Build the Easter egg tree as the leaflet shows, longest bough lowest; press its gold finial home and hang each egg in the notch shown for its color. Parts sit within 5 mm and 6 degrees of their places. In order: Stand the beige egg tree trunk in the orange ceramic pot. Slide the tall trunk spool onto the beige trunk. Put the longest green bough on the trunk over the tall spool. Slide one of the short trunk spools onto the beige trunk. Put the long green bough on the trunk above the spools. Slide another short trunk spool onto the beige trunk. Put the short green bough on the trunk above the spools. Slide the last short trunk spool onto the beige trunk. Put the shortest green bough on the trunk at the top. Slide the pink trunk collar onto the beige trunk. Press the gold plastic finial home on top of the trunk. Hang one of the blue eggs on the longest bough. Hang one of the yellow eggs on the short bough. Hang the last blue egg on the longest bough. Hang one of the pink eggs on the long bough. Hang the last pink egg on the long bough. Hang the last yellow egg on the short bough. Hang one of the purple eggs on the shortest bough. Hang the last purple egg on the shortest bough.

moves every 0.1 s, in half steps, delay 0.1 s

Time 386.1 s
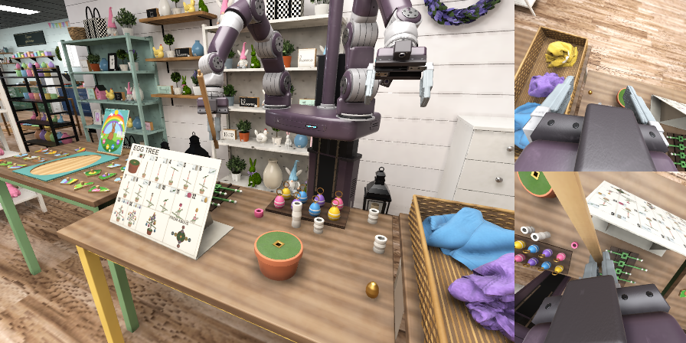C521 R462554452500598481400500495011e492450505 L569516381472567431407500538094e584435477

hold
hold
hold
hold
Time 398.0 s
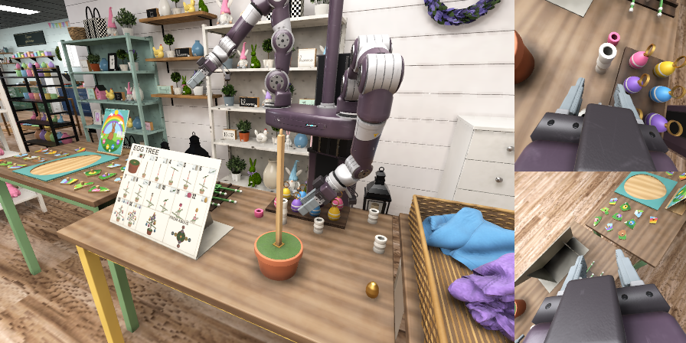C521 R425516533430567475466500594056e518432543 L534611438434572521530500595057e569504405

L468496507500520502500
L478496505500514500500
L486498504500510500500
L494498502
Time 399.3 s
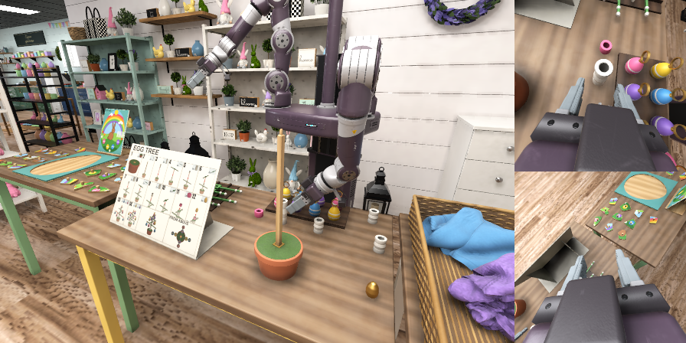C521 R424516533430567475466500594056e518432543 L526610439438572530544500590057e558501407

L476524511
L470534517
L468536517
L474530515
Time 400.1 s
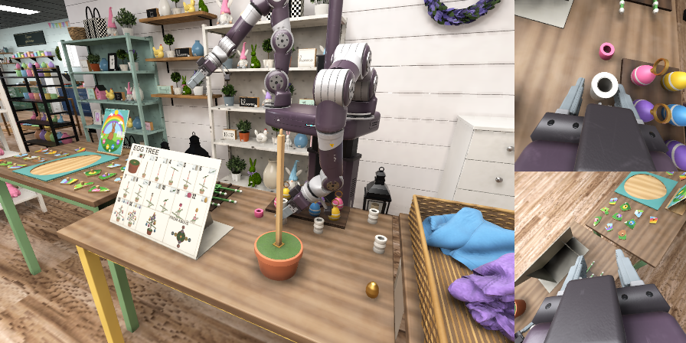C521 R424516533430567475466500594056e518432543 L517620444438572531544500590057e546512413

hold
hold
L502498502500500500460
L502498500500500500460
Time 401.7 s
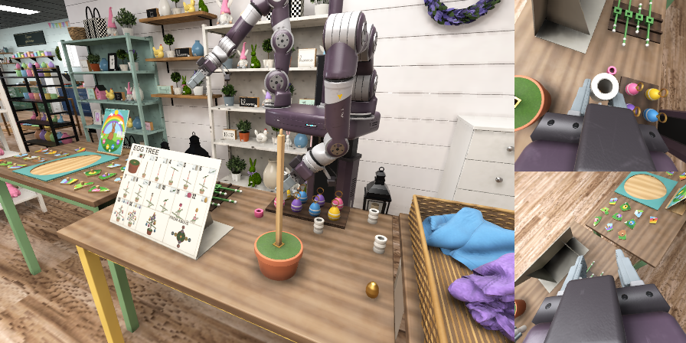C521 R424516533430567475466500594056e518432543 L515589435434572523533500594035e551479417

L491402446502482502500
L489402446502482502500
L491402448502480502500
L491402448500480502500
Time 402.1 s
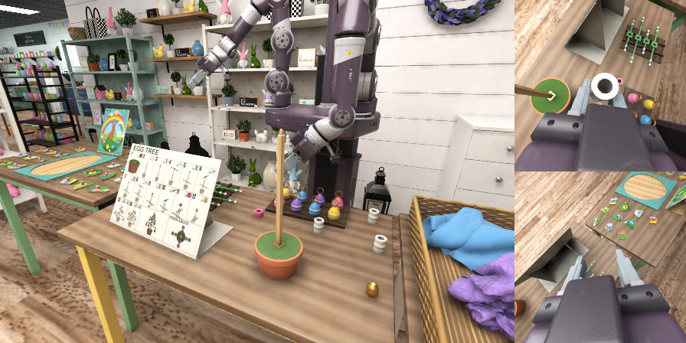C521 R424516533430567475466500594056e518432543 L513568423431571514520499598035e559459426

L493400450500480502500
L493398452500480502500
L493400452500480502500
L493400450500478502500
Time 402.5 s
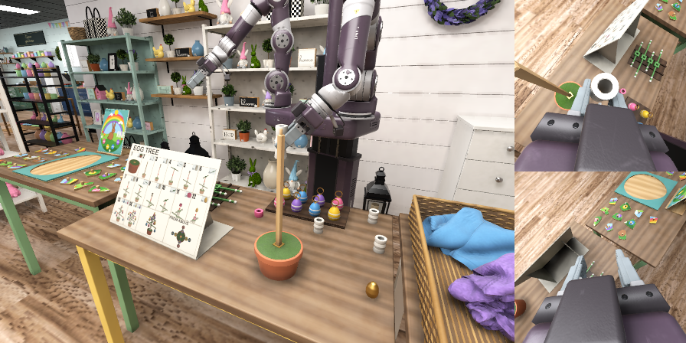C521 R424516533430567475466500594056e518432543 L511546412429570503504499600035e567444439

L493404448498476502500
L493416444498476500500
L493436444500476500500
L495460444500474498500
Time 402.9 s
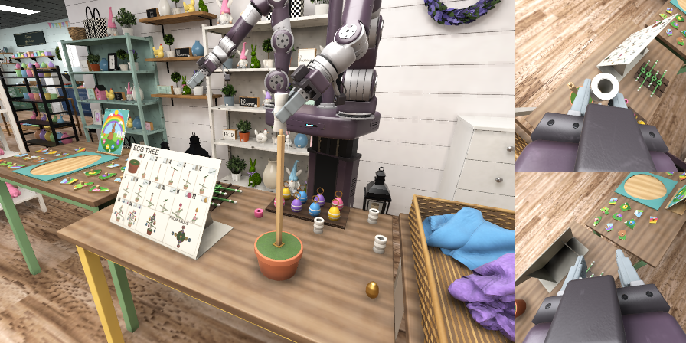C521 R425516533430567475466500594056e518432543 L510525401429570491487500599035e572437451

L497478448500474496500
L497490458500480498500
L499498474500488498500
L500500488
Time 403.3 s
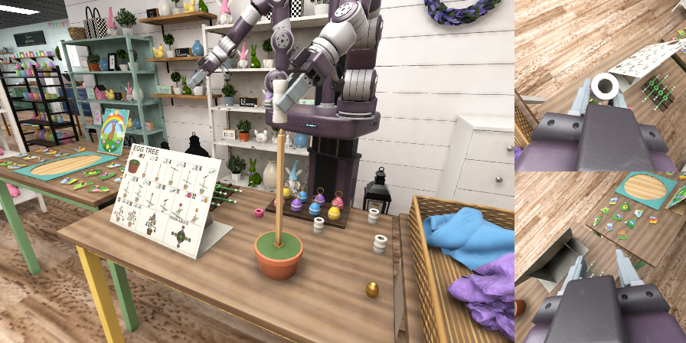C521 R424516533430567475466500594056e518432543 L509520389433572479469499595035e572437451

L500500498498498500500
hold
L502498502
hold
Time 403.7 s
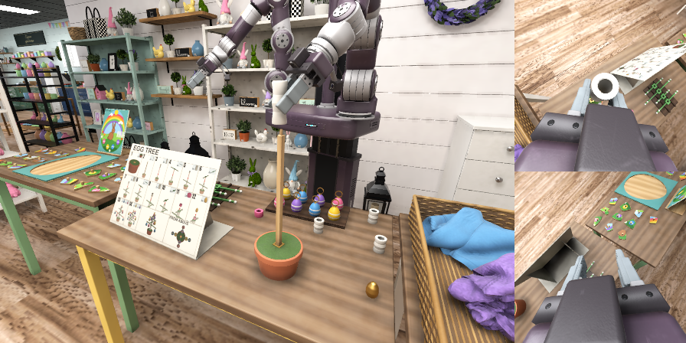C521 R425516533430567475466500594056e518432543 L508520388434572477467500594035e571437450

hold
hold
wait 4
L506508498
L510520496
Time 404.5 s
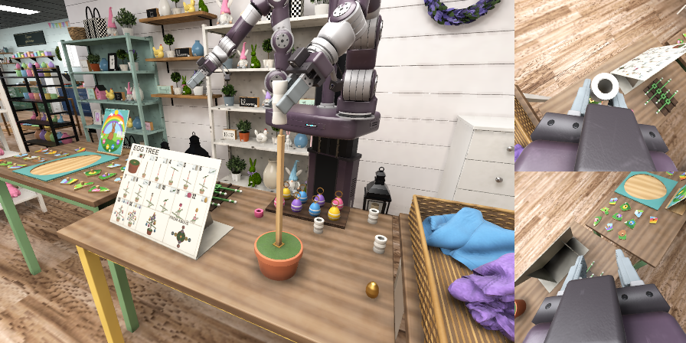C521 R424516533430567475466500594056e518432543 L508520388434572477467500594035e571437450

L508526496
L504526500
L502524502502500500500
L502520502
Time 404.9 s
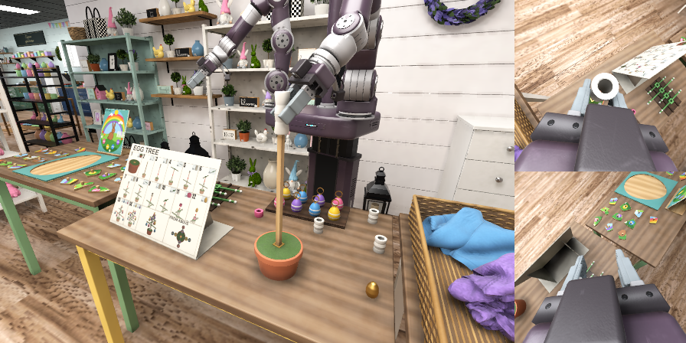C521 R425516533430567475466500594056e518432543 L510526387434572477467500594035e570438447

L502510502
hold
hold
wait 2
L500520500
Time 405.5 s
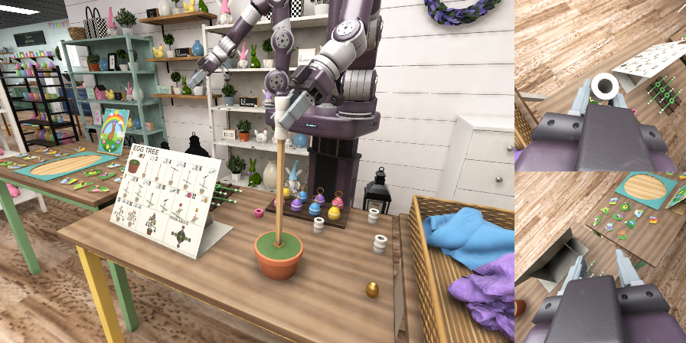C521 R425516533430567475466500594056e518432543 L510528387434572477467499594035e570439445

L500544500
L500570500
L502592500
L502600500
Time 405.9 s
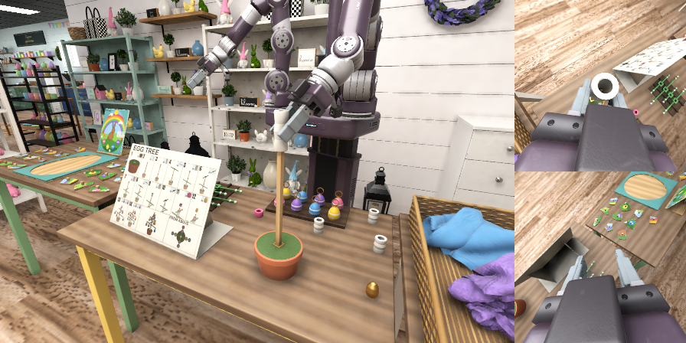C521 R425516533430567475466500594056e518432543 L509538387434572478467499594035e567443439

L504604502
L504604502
L504604502
L502604502
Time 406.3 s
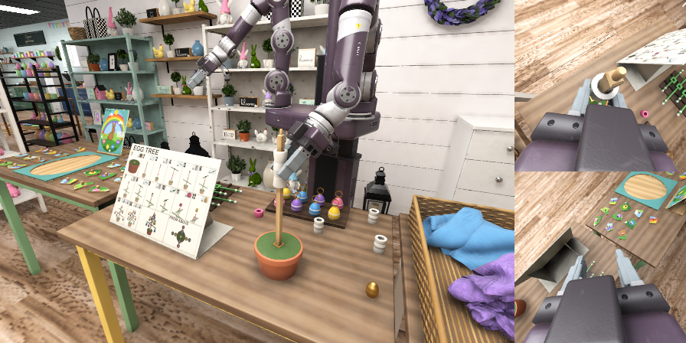C521 R424516533430567475466500594056e518432543 L509561387434572478467499595035e560457426

L502602502
L502602502
L502598502e481588457
Re504506500 L504578502e483572466
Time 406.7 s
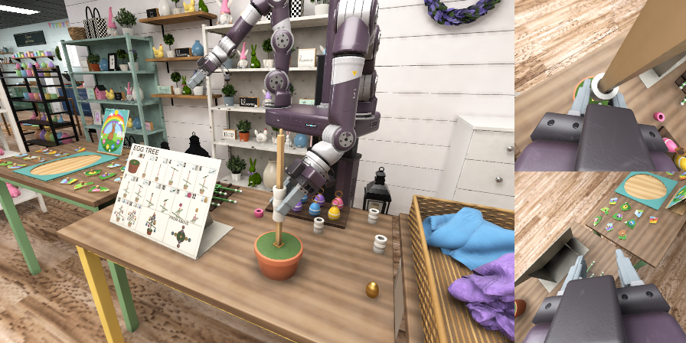C521 R424516533430567475466500594056e518432543 L509585387434572478467499594035e555476415

L504560502
L502542502
L502528502
L502516502
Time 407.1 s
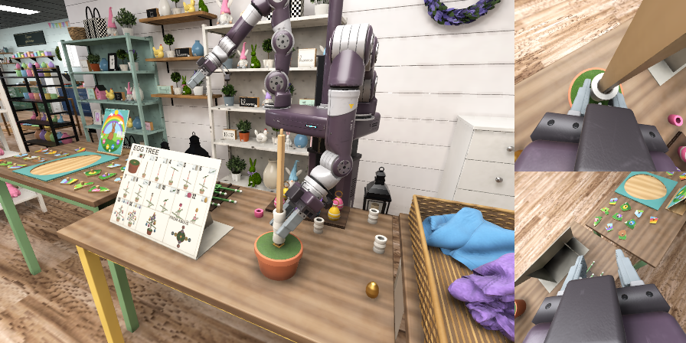C521 R424516533430567475466500594056e519433543 L509599387434572477467499594035e552489409

L500508500500500500521
hold
hold
hold
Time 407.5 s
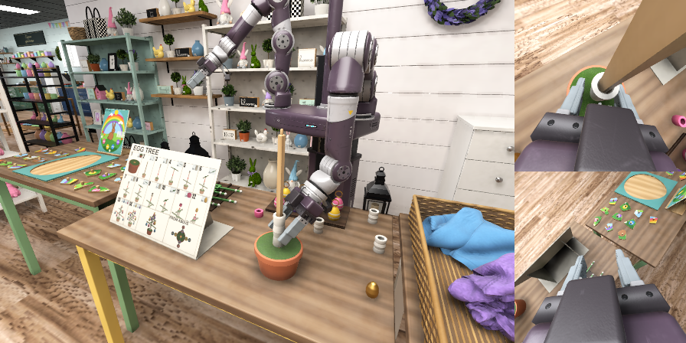C521 R425516533430567475466500594056e519433543 L509602387434572477467499594056e552492408

hold
hold
hold
L518488508
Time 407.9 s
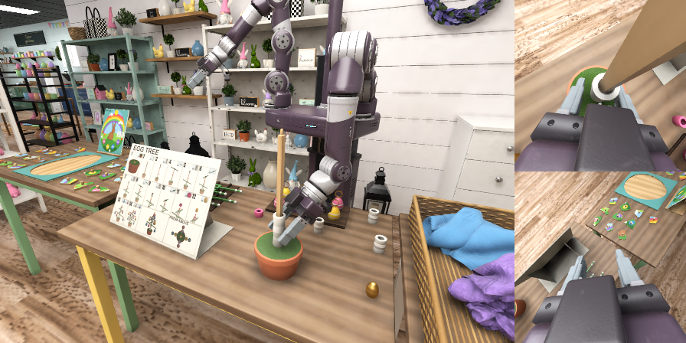C521 R424516533430567475466500594056e519433543 L509602387434572477467499594056e552492408

L538476515
L551466521
L557464530
L541472535500504500500
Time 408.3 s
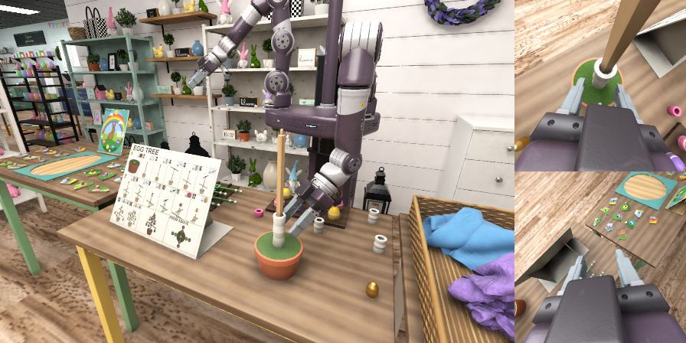C521 R424516533430567475466500594056e519433543 L518597390434572477467500594056e557487408

L519482543500508500497
L495492556500512498500
L474502573500516498491
L460506587500520498500
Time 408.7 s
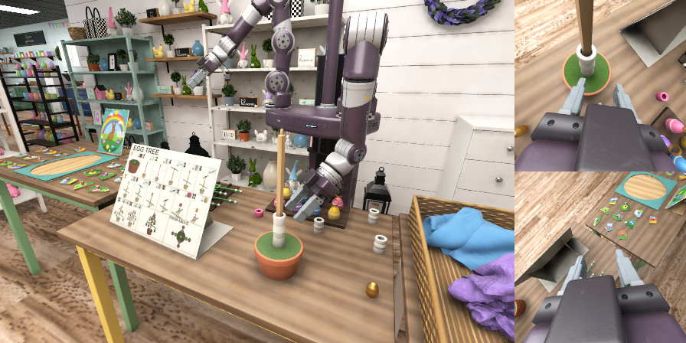C521 R425516533430567475466500594056e519433543 L520594401434573481473500596044e560483410

L449510595502524498492
L443516595502524498500
L438518588500522500494
L434522584500522500500
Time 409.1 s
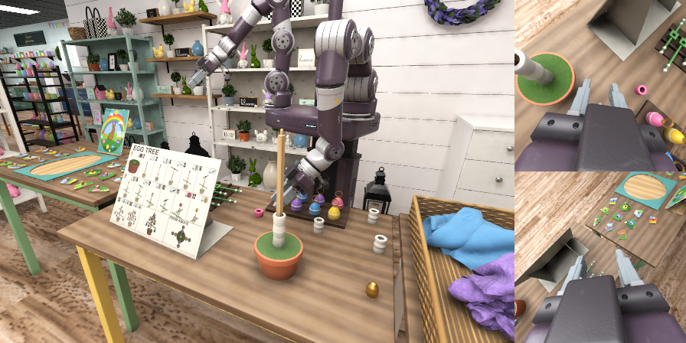C521 R424516533430567475466500594056e519433543 L508597421433574493490500599030e546485417

L432522582500522498500
L430522582500522498500
L432524582502522500500
L434522580502522500500
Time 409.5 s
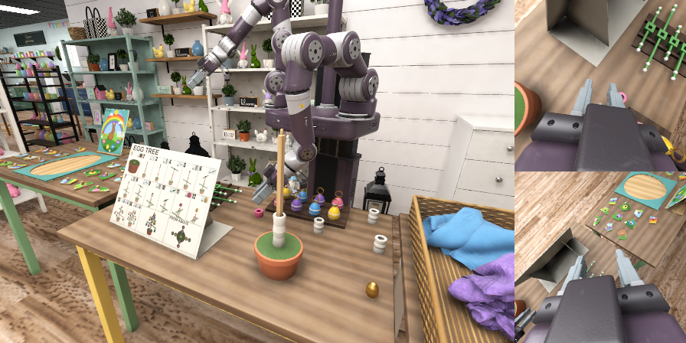C521 R424516533430567475466500594056e519433543 L493602439434575504506500600030e528490432

L434520582500522498500
L434522584500522498500
L434520584500520500500
L436520582500520500500
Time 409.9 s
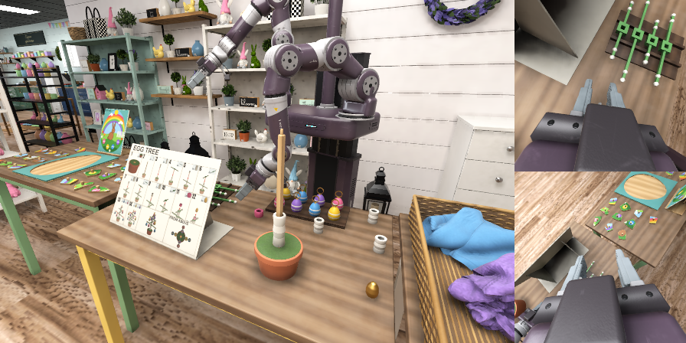C521 R424516533430567475466500594056e519433543 L478608458436576515523500597030e517494448

L438520580500520498500
L442518572500520500500
L450516561500516500500
L465512543500510500500
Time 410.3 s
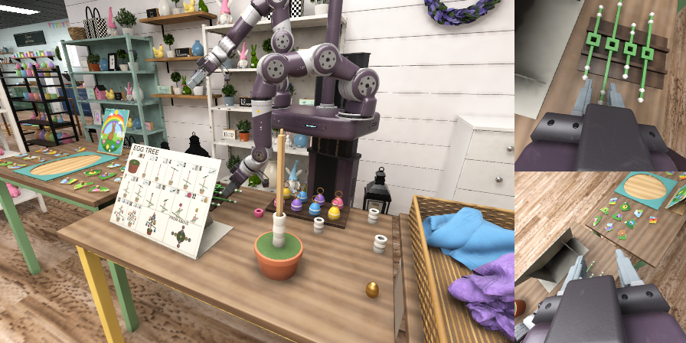C521 R424516533430567475466500594056e519433543 L464613475440576523536500593030e510499462

L477506527500508500500
L490500512
L498498502
hold
